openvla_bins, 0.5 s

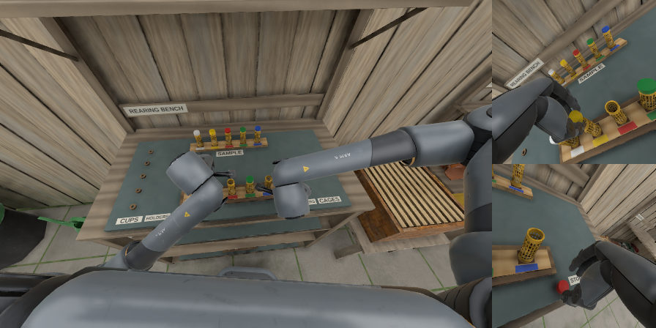R 156 128 586, 0 60 80, 64 -62 46, 38, tips 17 20 124, 26 74 125, 6 74 124, -13 40 67. L -121 48 564, 0 60 80, 19 79 -59, 19, tips 17 -28 123, 25 -63 125, 6 -64 125, -13 -42 56. Base. Head 3 53. Camera 621, 0 -60 -80

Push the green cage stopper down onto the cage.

128 132 134 129 127 128 88 128 131 128 128 127 128 128 126 127 128 128 128 127 131 130 128 128 128 13 128 128 128 128 128 128 128 128 128 128 128 128 128 128 128 128 128
